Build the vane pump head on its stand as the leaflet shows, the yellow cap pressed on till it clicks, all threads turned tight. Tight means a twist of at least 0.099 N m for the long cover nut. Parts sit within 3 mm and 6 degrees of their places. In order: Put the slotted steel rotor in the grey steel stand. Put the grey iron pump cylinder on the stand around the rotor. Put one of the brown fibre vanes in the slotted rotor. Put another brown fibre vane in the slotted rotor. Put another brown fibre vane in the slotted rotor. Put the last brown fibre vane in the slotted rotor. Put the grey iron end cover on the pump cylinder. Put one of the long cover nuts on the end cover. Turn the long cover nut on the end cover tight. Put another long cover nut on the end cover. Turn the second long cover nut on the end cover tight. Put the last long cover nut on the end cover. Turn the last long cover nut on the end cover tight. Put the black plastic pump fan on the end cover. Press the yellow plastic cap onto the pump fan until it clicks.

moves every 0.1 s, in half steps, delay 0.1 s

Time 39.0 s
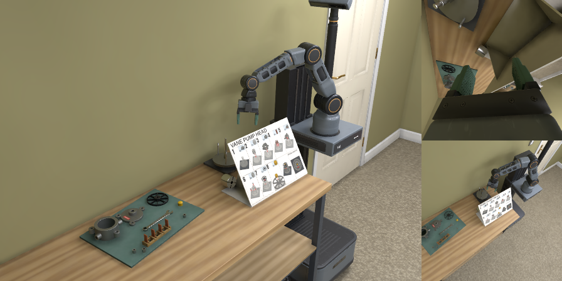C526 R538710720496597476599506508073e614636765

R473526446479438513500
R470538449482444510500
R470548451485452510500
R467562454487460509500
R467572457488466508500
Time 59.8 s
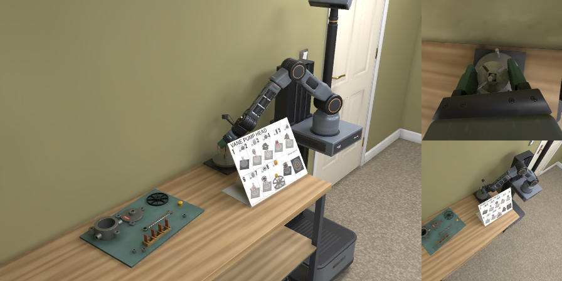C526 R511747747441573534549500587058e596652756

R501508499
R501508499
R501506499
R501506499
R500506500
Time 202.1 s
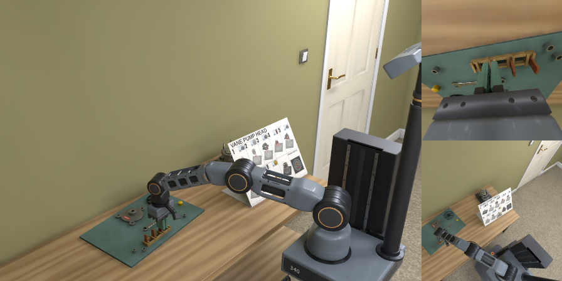C526 R447764595500600500441500419003e523689567

R504424505501498502500
R508406511503494500500
R519394525510484503500
R531396541518474504500
R543398560525464506500
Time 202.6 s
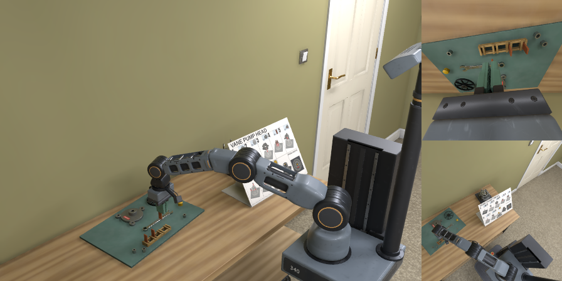C526 R450741599498600505448503414003e530670566

R550402570528458507500
R553404573529456508500
R554406574529454508500
R553406573530454507500
R551404574532454509500
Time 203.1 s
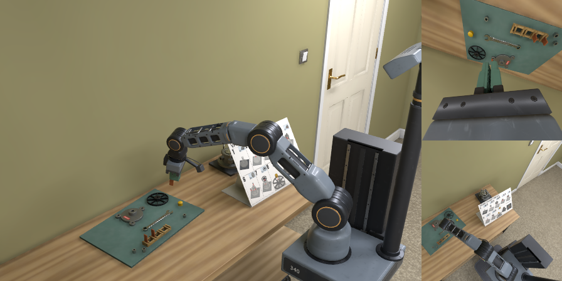C526 R462717616485596525481522404003e544651566

R552404571532454509500
R552404571530456507500
R549408568529458508500
R544418562526460508500
R535436546519470505500
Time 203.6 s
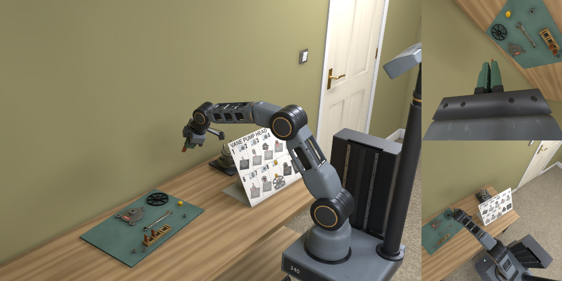C526 R476692635463584539517548414003e561638565

R522458529514480502500
R508480514508490501500
hold
hold
hold
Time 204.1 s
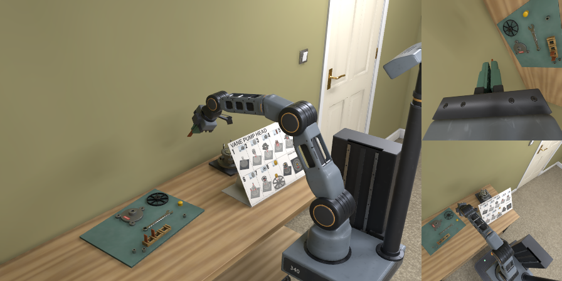C526 R481682643454579541529557424003e567636565

hold
hold
B496500500
B489500500
B480500500
B472500500
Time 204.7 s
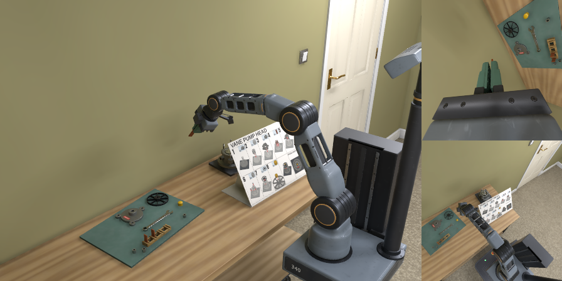C526 R484682646454579542529557423003e570636569

B464500501
B457500501
B451500501
B445500500
B440500500
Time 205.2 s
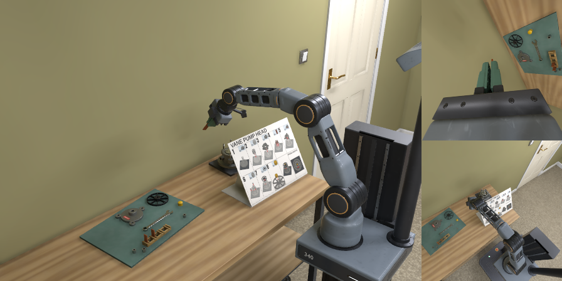C526 R499682662454579542529557423003e582636582

B435500500
B432500500
B430500499
B429500499
B429500499
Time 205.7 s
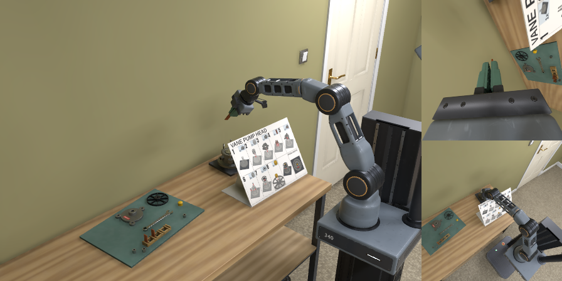C526 R523682689454579542529557423003e606636608

B429500499
B431500499
B434500499
B438500499
B442500499
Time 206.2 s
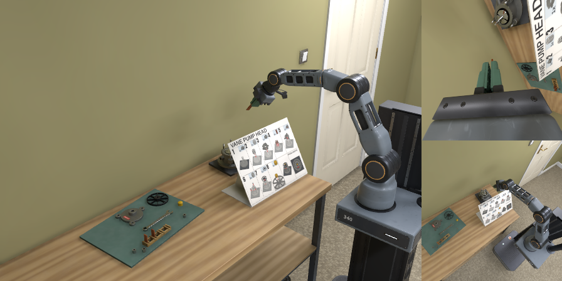C526 R549682716455579542529557423003e631636636

B447500499
B453500499
B460500499
B468500500
B476500500
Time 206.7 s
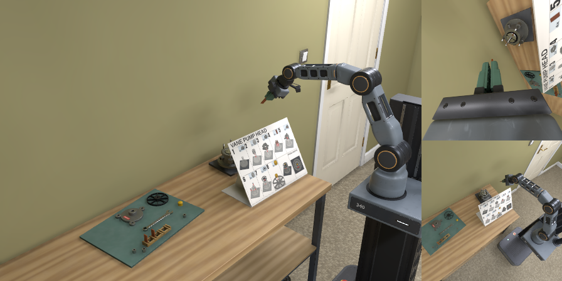C526 R567682737455579542528557423003e652636658

B484500500
B492500500
B497500502
B497500507
B493500515
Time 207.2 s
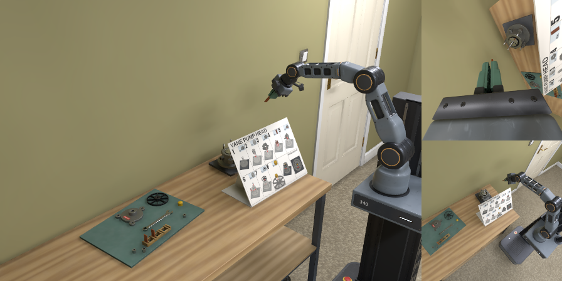C526 R570682739455579542529557423003e655636662

B488500523
B485500531
R500500500 B482499538
R499500498 B478499545
B475499551
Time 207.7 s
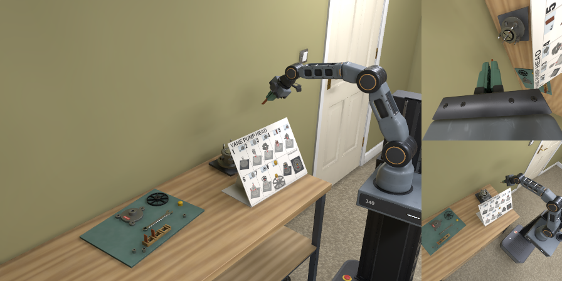C526 R565682731450579537537557427003e658636663

B472498556
R499500498 B469498562
B466498566
B464498570
B463497575
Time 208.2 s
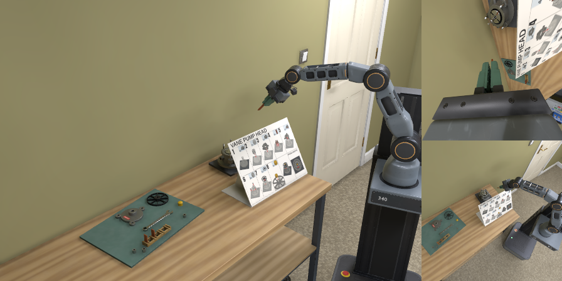C526 R559682711443579523554557439003e666636669

R499500498500498500500 B461497578
B460497580
B459497582
B458496584
B457496584
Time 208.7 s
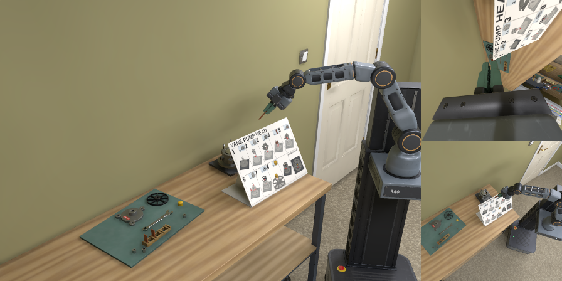C526 R558682688439579506569557456003e672636676

B457496583
B458496581
B459496581
B460497578
B461497575
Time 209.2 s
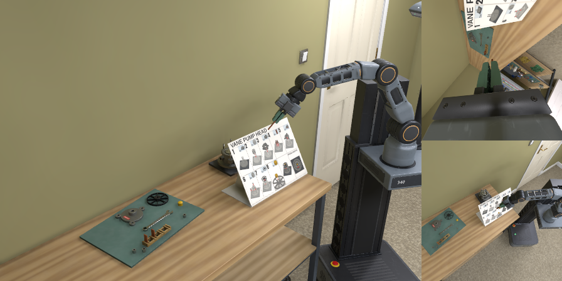C526 R565682660440579485580557482003e677636689

B463497573
R500500500 B465497570
B467497564
B470497559
B473498554
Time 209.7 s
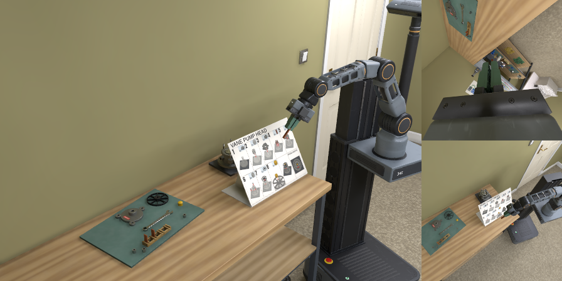C526 R576682644446579471582557502003e678636697

R500500500 B475498547
B478498541
B482498535
B486499528
R498500499 B489499522
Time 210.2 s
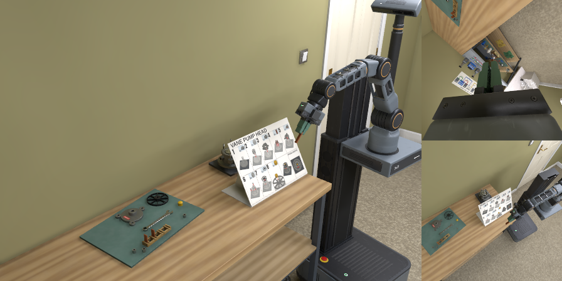C526 R585682634451579462581557515003e677636704

B492499516
R499500501500502500500 B496499509
B496499503
B489499502
B477499502
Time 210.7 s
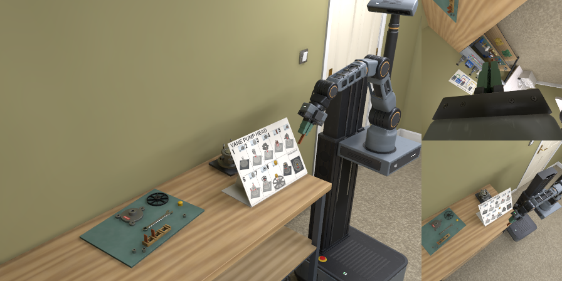C526 R587682633452579461580557518003e676636706

B464499498
B454500494
B447500493
B441500494
B436501495
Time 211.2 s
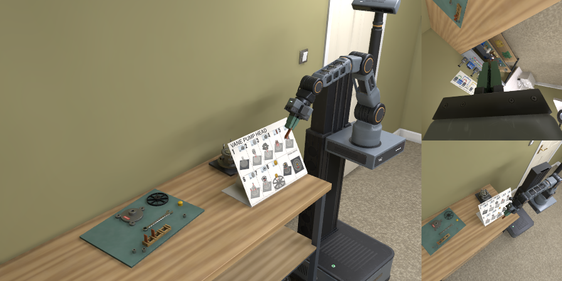C526 R573682649453579460580557519003e663636721

B434501495
B436501496
B439501498
B444501498
B452501499
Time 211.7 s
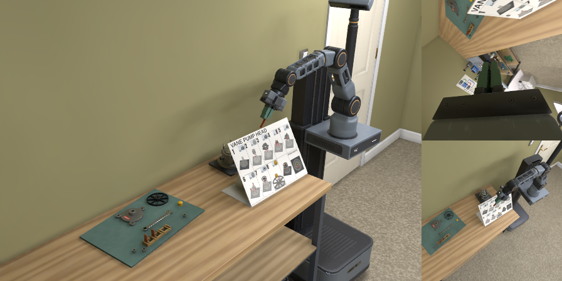C526 R551682675453579460580557519003e641636747

B462501499
B473501499
B485501500
hold
hold
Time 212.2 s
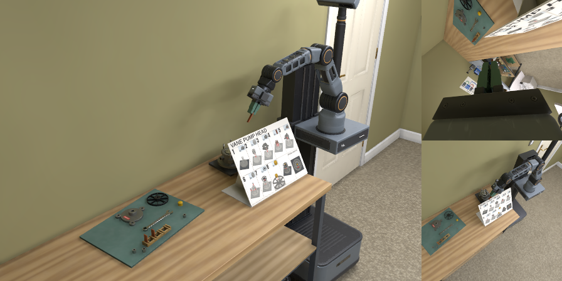C526 R540682688453579460580557518003e629636761

hold
hold
hold
hold
hold
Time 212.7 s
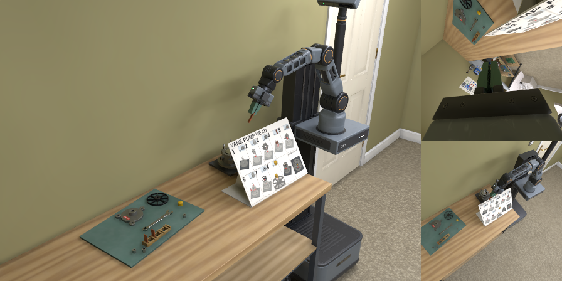C526 R541682687453579460580557519003e629636761

hold
R500484503 B500500500
R499474510501502499500
R496486527504504493500
R490514547507508487500
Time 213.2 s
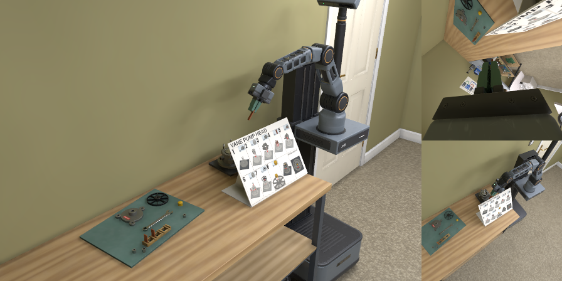C526 R541679688453579461580556519003e630635762

R484548572510512482500
R483574590513514476500
R482588600514516475500
R482592603516516473500
R482592603516516473500
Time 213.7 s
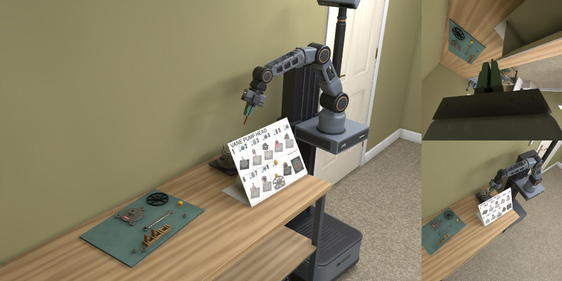C526 R537695710466591475592538513003e626636766

R482590603516518473500
R483590602516518476500
R482590600516516476500
R482590600514516475500
R477588593514516475500
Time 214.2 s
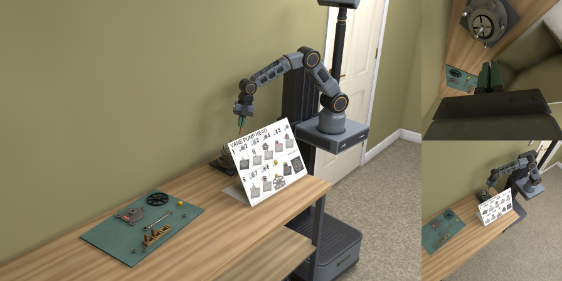C526 R532722741490599493599510500003e612643770

R466586568513512482500
R458582540508508489500
R458564514504504493500
R467542499
R483520494
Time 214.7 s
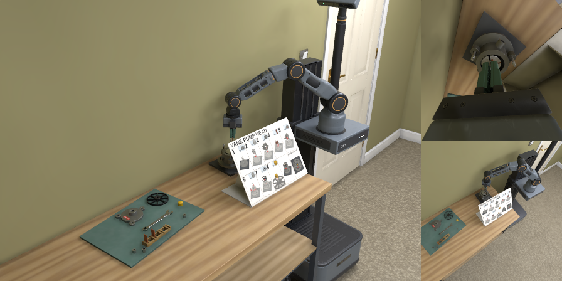C526 R523740751501600500600499494003e599656770

hold
hold
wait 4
R500502500
R500506500
R500510500
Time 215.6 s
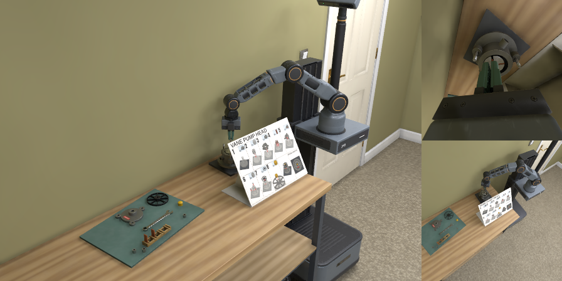C526 R521742750500600500600500494003e597659770

R499512499
R497512500
R500510500
R500510500
R500512500
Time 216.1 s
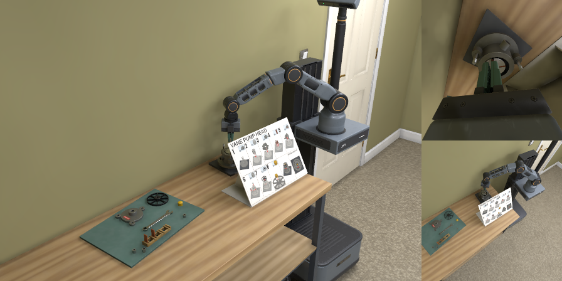C526 R521745750500600500600500494003e596660770

R500512500
R500512500
R500510500
R500510500
R500512500
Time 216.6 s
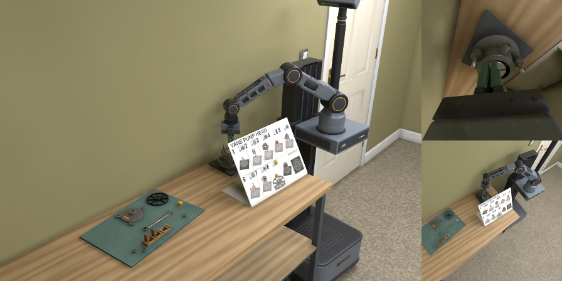C526 R521748750500600500600500494003e595662769

R500512500
R500510500
R500510500
R500512500
R500512500
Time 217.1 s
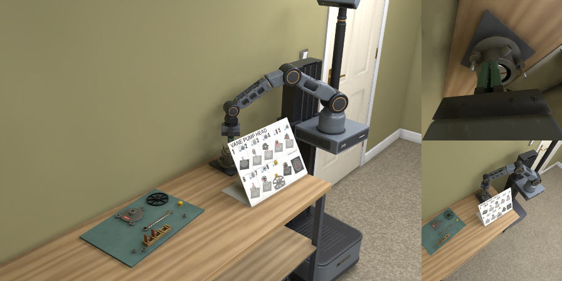C526 R521751750500600500600500494003e594663769

R500512500
R500510497
R500510497
R500506497
hold
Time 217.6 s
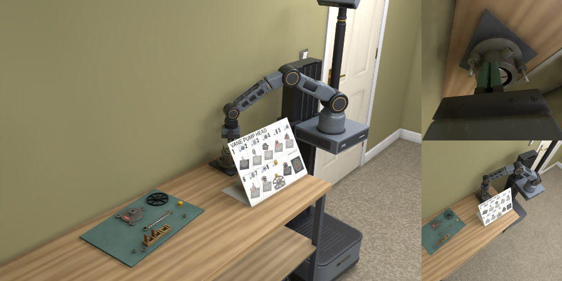C526 R521754750500600500600500494003e593664769

hold
R499500499500500500510
hold
hold
hold
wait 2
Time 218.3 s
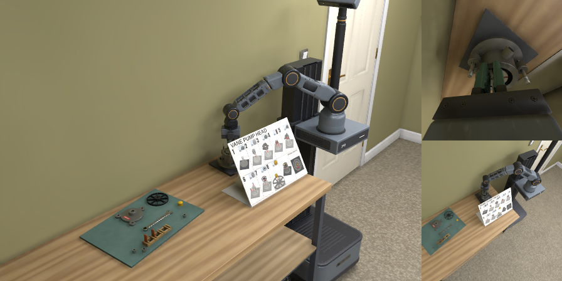C526 R521754750500600500600500494013e593665769

hold
hold
hold
R501480499
R503456500
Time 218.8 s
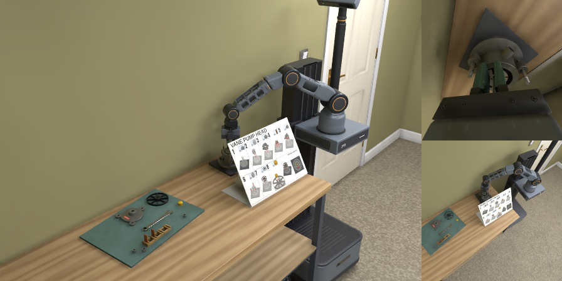C526 R521755750500600500600500494013e593664769

R504432501
R511418503
R525404503499502499500
R542398500497504500500
R551400492493508501500
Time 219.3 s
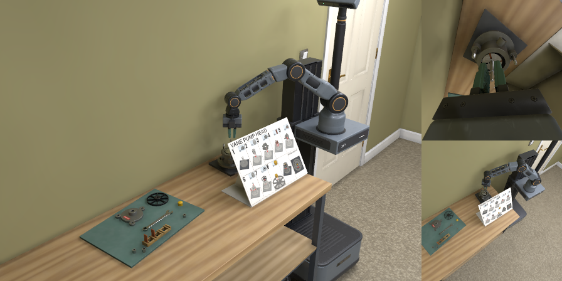C526 R524736750501600500600499493013e600655770

R555406482490514501500
R555418470487518504500
R558426459484522504500
R562436446479528504500
R562446435476534504500
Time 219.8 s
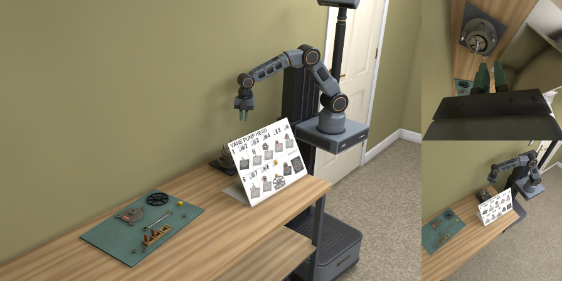C526 R538712744496599490598502480013e618638773

R565458424473538507500
R566468414469542508500
R569478402465548510500
R569486397462552510500
R568492393462552510500
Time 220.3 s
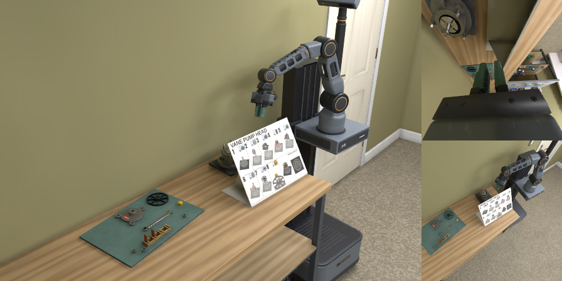C526 R556702723480593469583499445013e638629775

R564500400465548510500
R551524421472538508500
R534546446480526506500
R516554470489514503500
R507546487
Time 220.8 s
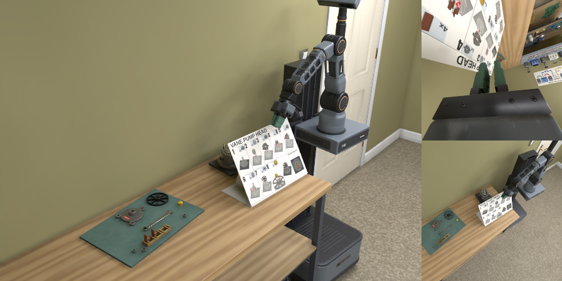C526 R571706700458580457556486419013e646628774

R503526497
hold
R500502500
hold
hold
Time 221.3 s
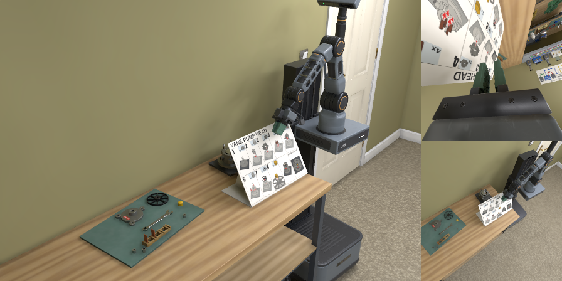C526 R571712699457579456555485418013e645628772

hold
B503500500
B511500499
B522500498
R503500497500500500500 B534500497
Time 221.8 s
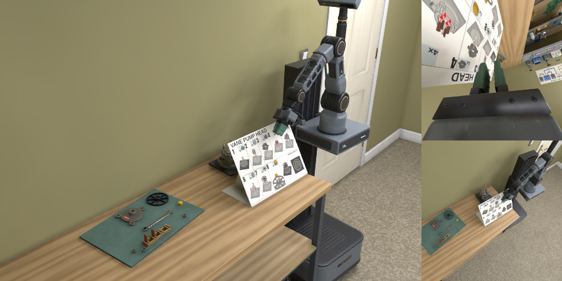C526 R573712697457579456555484418013e646628770

B545500497
B553500496
B559500496
B563500495
B566500495
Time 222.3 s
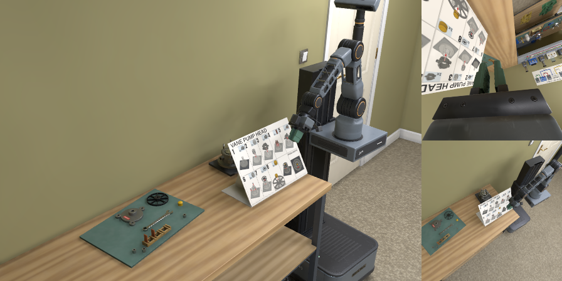C526 R589712677456579457554484417013e661628751

B566499495
B563499495
B557500497
B550500499
B541500498
